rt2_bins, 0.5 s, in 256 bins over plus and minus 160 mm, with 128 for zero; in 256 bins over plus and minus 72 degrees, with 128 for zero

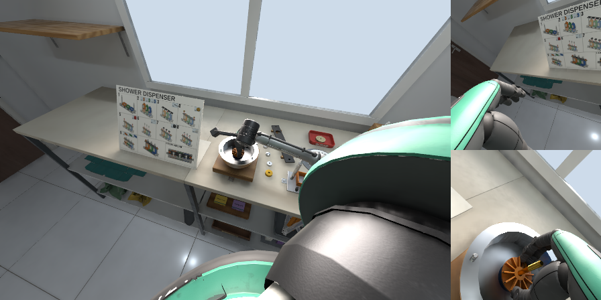R 428 -339 81, 3 -2 -100, 78 -63 3, 38, tips 15 19 124, 23 72 125, 7 73 125, -10 43 56, -22 41 51. L 380 197 391, 0 0 -100, -100 0 0, 96, tips 15 12 123, 21 -106 124, 4 -106 125, -13 -107 122, -28 -104 102. Base. Head -32 45. Camera 81 -43 555, 58 -37 -72, -53 -85 2

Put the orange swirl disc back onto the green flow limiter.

0 128 128 128 128 128 128 91 128 110 129 128 143 129 127 143 129 128 127 134 127 128 132 128 128 128 128 128 128 0 128 128 128 128 128 128 128 128 128 128 128 128 128 128 128 128 128 128 128 128
